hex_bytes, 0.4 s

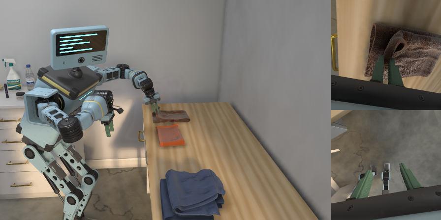R -292 810 1624, 10 99 0, -10 1 -99, 59. L -50 891 2135, 33 94 4, 94 -33 10, 10. Base. Camera 1772, 1 38 92, 100 -1 0

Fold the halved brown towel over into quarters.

80080080080080080076F7F77058EF6307FF7FDF39800800800
